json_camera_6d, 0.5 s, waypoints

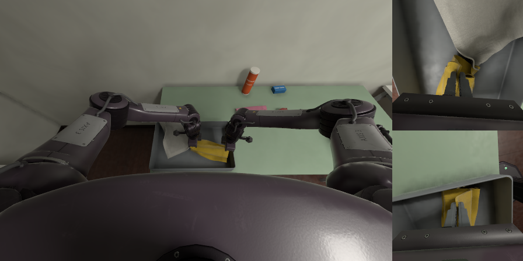R 185 99 785, 4 48 88, -12 87 -47, 4. L -12 79 801, 3 48 88, 7 -88 47, 7. Base. Head 0 62. Camera 852, 0 -47 -88
{"right": {"position": [0.185, 0.099, 0.785], "rotation": [0.992, 0.090, -0.089, -0.121, 0.875, -0.469], "gripper": 0.004}, "left": {"position": [-0.012, 0.079, 0.801], "rotation": [-0.997, -0.049, 0.062, 0.072, -0.878, 0.474], "gripper": 0.007}, "base": [0.000, 0.000, 0.000], "head": [0.001, 1.082]}

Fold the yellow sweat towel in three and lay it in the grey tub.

{"right": {"position": [0.186, 0.099, 0.778], "rotation": [0.992, 0.088, -0.090, -0.120, 0.874, -0.471], "gripper": 0.006}, "left": {"position": [-0.015, 0.079, 0.796], "rotation": [-0.997, -0.050, 0.059, 0.072, -0.877, 0.475], "gripper": 0.006}, "base": [0.001, 0.000, 0.000], "head": [0.000, 1.082]}
